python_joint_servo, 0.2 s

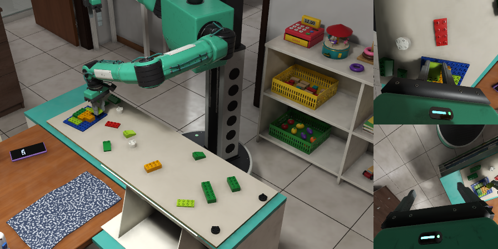R joints 110 77 -82 125 -69 109 -128, 404 -374 324, -1 0 -100, 0 100 0, 110. L joints 94 16 -110 93 93 -72 10, 570 9 63, 0 0 -100, 91 41 0, 31. Torso joints 566. Base. Camera 1081 1679 1224, -40 -70 -59, -86 51 -1
right.servo_j([1.915, 1.340, -1.431, 2.184, -1.212, 1.909, -2.230])
right.gripper.move(0.110)
left.servo_j([1.647, 0.286, -1.912, 1.623, 1.628, -1.248, 0.168])
left.gripper.move(0.031)
torso.move(0.566)
base.move(0.000, 0.000, 0.000)

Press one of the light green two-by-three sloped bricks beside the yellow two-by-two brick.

left.servo_j([1.643, 0.276, -1.917, 1.612, 1.628, -1.256, 0.168])
left.gripper.move(0.021)
